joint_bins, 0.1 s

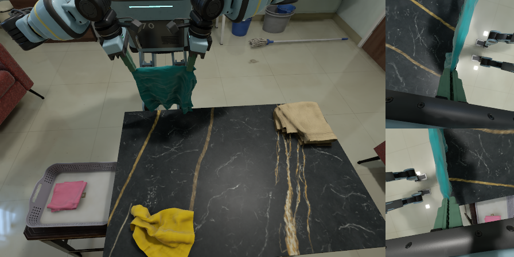R joints 120 27 -68 104 -81 98 -11, 464 -59 1036, -1 23 -97, 100 1 0, 2. L joints 143 42 -98 109 -66 80 -23, 466 137 1031, 1 -22 -98, -100 -1 -1, 2. Torso joints 378. Base. Camera 1043 103 1471, -58 5 -81, 7 100 1

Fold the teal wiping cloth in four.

128 128 128 128 128 128 128 3 127 130 128 130 127 126 128 0 128 128 128 128
